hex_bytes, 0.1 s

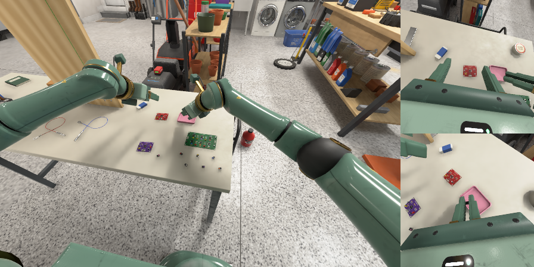R -59 390 449, -56 71 44, 62 0 78, 9. L -209 328 468, 16 71 69, 97 0 -22, 73. Camera 450, 0 76 65, 100 0 0

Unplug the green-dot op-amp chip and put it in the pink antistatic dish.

7D283A7E5800800800F1280080080080080080056C
